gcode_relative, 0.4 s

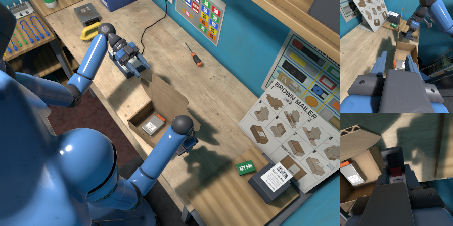R 446 -215 115, 11 -1 -99, -21 -98 -1, 44. L 538 110 274, -1 -91 -42, -100 1 -1, 50. Base. Camera 56 -467 1188, 38 33 -87, 66 -75 0

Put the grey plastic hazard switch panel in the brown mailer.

T1 G91 G1 X10.4 Y97.3 Z-10.4 A0.6 B1.9 C8.2 S26.4
